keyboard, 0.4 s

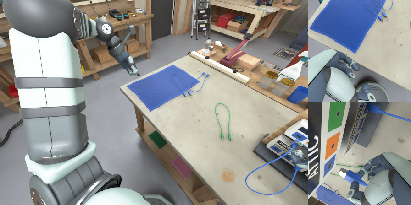R 534 481 208, -17 4 99, -2 100 -5, 4, tips 15 27 91, 15 48 92, 5 38 53, -8 36 47. L -63 332 441, 57 57 -59, 1 -72 -69, 19, tips 14 -17 90, 14 -62 91, 5 -36 63, -8 -34 56. Base. Head 32 49. Camera 684, 0 75 66, 100 0 0

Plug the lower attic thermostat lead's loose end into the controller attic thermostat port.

R> d6 f1 w6 x4
